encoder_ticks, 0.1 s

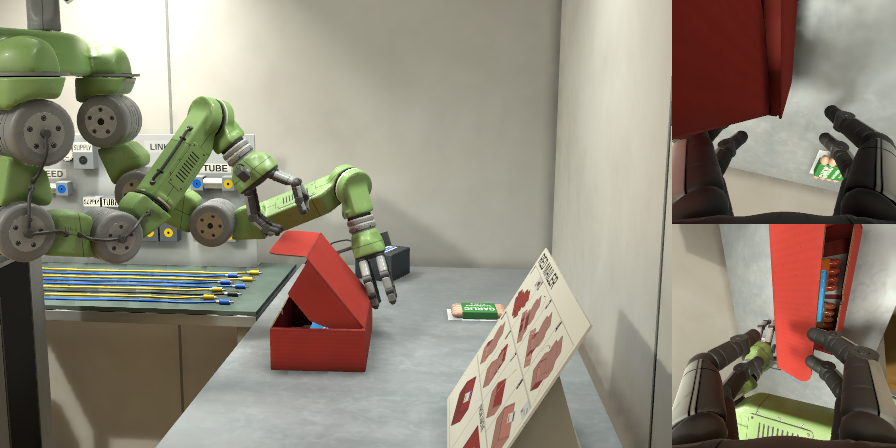R joints -45 -13 80 72 99 139 -23, 490 55 258, 62 -2 -79, -79 1 -62, 52, tips 18 -34 147, 18 34 147, -18 34 147, -18 -33 147. L joints -1 23 31 58 151 116 55, 678 147 70, 30 -17 -94, 2 98 -18, 90, tips 19 53 147, 18 -53 146, -18 -53 147, -18 53 147. Torso joints 680. Base. Camera 701 -1569 531, -7 98 -17, 100 7 -1
1531,1903,2959,2863,3169,3629,1783,52,18,-34,147,18,34,147,-18,34,147,-18,-33,147,2039,2315,2403,2705,3768,3366,2672,90,19,53,147,18,-53,146,-18,-53,147,-18,53,147,680,0,0,2048

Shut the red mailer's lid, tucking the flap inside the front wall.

1539,1911,2956,2866,3177,3621,1782,52,18,-34,147,18,34,147,-18,34,147,-18,-34,147,2038,2314,2404,2706,3768,3366,2670,90,18,53,147,18,-53,147,-18,-52,147,-18,52,147,680,0,0,2048
